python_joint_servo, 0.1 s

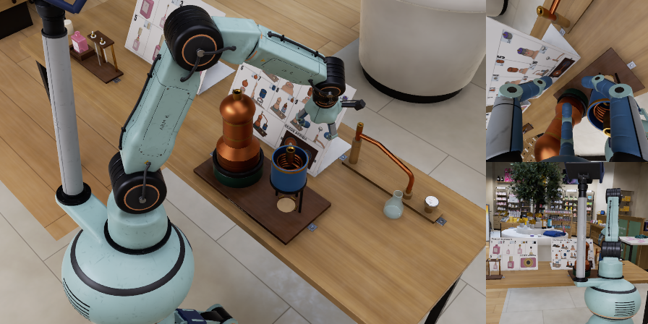R joints 27 12 105 32 50 121, 466 -141 266, 29 23 -93, -92 -18 -34, 53, tips 0 -35 147, 30 17 146, -30 17 147. Torso joints 245. Base. Camera -460 -780 1307, 48 48 -73, 71 -71 0
arm.servo_j([0.470, 0.209, 1.828, 0.561, 0.868, 2.112])
arm.gripper.move(0.053)
arm.move_thumb(0.000, -0.035, 0.147)
arm.move_index(0.030, 0.017, 0.146)
arm.move_middle(-0.030, 0.017, 0.147)
torso.move(0.245)
base.move(0.000, 0.000, 0.000)

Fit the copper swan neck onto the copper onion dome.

arm.servo_j([0.472, 0.207, 1.830, 0.563, 0.869, 2.109])
arm.gripper.move(0.054)
arm.move_index(0.030, 0.018, 0.146)
arm.move_middle(-0.031, 0.018, 0.147)
base.move(0.000, -0.032, -0.001)
